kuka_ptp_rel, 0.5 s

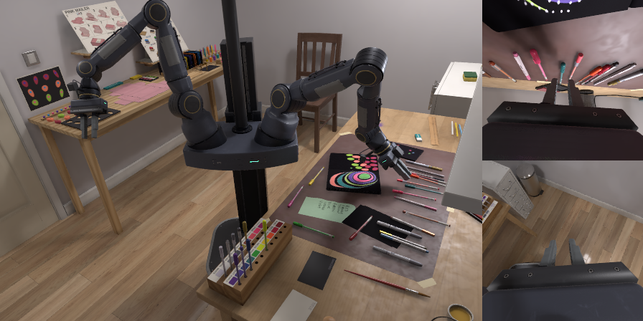R joints 46 -13 -11 113 27 48 -79, 313 -479 348, 61 2 -80, 3 -100 0, 24. L joints 43 48 -45 121 -25 -53 -148, 187 630 54, 31 63 -71, -89 45 1, 20. Torso joints 538. Base. Camera 1304 171 820, -85 -12 -51, -8 99 -10

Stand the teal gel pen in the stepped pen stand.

L: PTP_REL {A1 0.71, A2 2.69, A3 0.84, A4 -2.23, A5 1.20, A6 -0.20, A7 0.36}
L: GRIP(15.9)
